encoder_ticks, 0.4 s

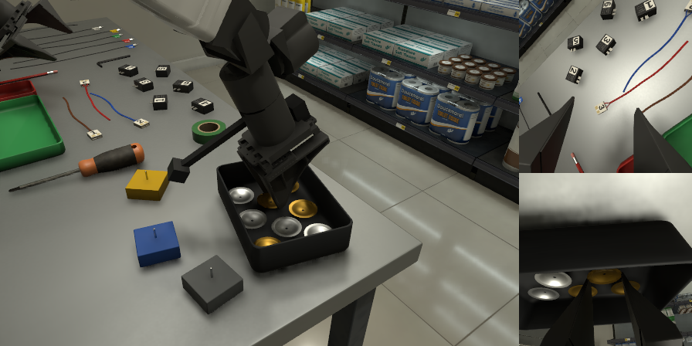R joints 9 19 107 31 98 13, 452 -252 868, 41 -7 -91, 11 99 -3, 38. L joints -29 -42 149 39 66 103, 307 313 965, 64 -11 -76, -66 -60 -46, 75. Camera 181 -630 1227, 45 69 -57, 83 -55 0
2150,2262,3267,2400,3161,2200,38,1714,1576,3744,2491,2795,3215,75

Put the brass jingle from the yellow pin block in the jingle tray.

2150,2262,3267,2399,3165,2200,53,1714,1576,3744,2491,2795,3215,75
